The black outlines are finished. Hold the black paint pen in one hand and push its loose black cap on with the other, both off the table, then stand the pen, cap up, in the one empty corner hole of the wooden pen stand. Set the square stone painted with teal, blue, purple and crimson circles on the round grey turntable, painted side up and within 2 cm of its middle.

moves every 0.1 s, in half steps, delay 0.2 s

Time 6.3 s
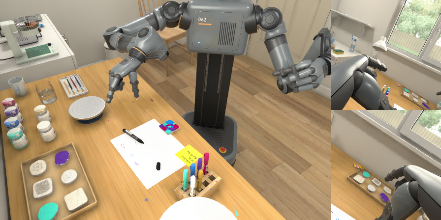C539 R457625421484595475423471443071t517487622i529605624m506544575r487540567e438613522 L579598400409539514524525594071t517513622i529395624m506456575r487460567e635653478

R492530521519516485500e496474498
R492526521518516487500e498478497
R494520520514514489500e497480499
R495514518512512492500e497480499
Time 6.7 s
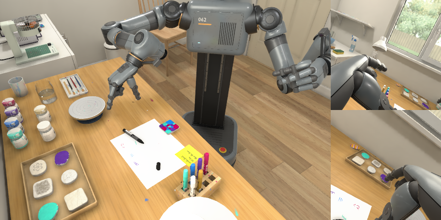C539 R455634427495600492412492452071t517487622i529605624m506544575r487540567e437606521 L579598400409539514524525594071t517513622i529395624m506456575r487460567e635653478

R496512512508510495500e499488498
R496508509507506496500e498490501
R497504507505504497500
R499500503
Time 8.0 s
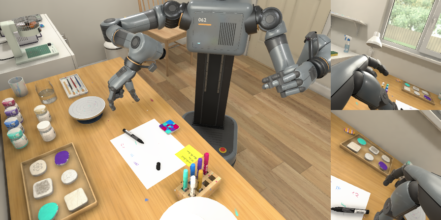C539 R455637430500600500409500460048t517501625i527587622m506544575r487540567e437603520 L567604399416552517535528590048t517499625i527413622m506456575r487460567e633650473

R505504497t500507490i499490494 L421528488485512476500t500493490i499510494
R505504497t500511485i499492499 L421530488485512476500t500489485i499509499
R505504497t500510487 L423528490485512476500t500490487i499505500
R505504497t500509493 L423528490485512476500t500491493i500503500
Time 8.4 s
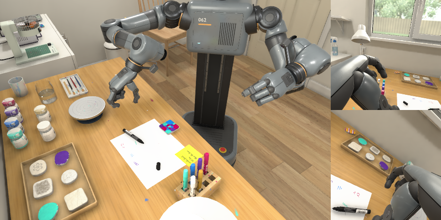C539 R456638429500600500409500460032t517509618i526572609m506544575r487540567e437604519 L550611396429568518548530582033t517491618i526427609m506456575r487460567e629645466

R505504497t500510498 L421528488487512475500t500490498
R505504497t500501499i500497499m500500499 L421530488487512475500t500497499i499505498m500500499r500500499
R505504497t500504499i499492497m500500497r500500498 L423530490485512476500i500501500
R503504498t500502500i500501500m500499500r500501500 L421530491485512476500t500498500
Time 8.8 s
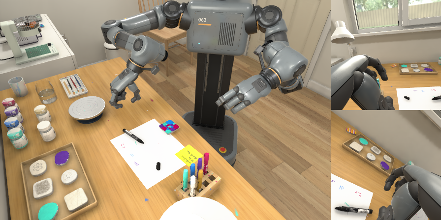C539 R457639428500600500409500459020t517520608i526568609m506544575r487540567e438604519 L536617394442580516560528575020t517480608i526432609m506456575r487460567e623640460

R503504498t500503500i500503501m500500501r500500501 L421530491485512476500t500498499i500501500
R503504498t500502500r500500501 L421530491485512476500t501492498i500507497m500500498r500500498
R505504497 L421530491485512476500t500499500i500499500m500500501r500500501
L421530491485512476500t500500501r500500501
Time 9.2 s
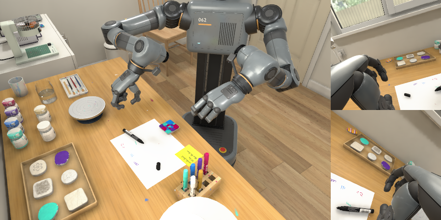C539 R458640428500600500409500460015t517523608i526567609m506544574r487540566e438605518 L520624392459590512571524566016t517477608i526433609m506456574r487460566e613633454

R503502498 L421530491486510478500
R503502498 L424530492488510481500i500498501
R503504498 L427532494489510483500
R503504498 L437532495488510481500
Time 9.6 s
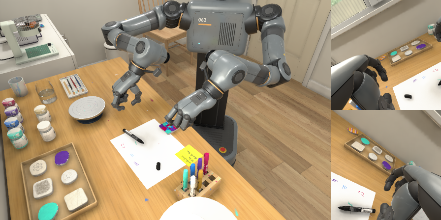C539 R459640427500600500409500459015t518525608i526568609m506544575r487540567e439605517 L504631389476597505580517557015t517475608i526433609m506456575r487460567e600624451

R503502498 L450532496487510482500e451458501
R504502500 L470530498488508484500e472468501
R504502500 L490528499491506486500
L498518501495504492500
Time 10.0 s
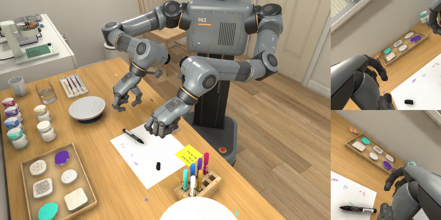C539 R459641426500600500409500460015t518525608i526568609m506544575r487540567e439605516 L490639387492600497587509548015t517476608i526432609m506456575r487460567e585613451

hold
hold
hold
hold
